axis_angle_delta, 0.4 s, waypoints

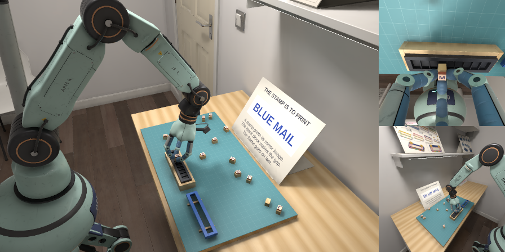R 357 9 82, -34 -2 -94, -44 -88 18, 10, tips 0 -14 147, 13 8 146, -8 5 144. Base. Camera 169 -698 755, 26 76 -60, 94 -35 -3

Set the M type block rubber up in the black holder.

position: -0.1 0.0 -0.5; rotation: 0.46 0.06 -0.89 1.0; gripper: 0.0; thumb: 0.0 0.5 -0.2; index: -0.3 -0.5 -0.2; middle: 0.0 0.0 0.0
base: 0.0 0.0 0.0
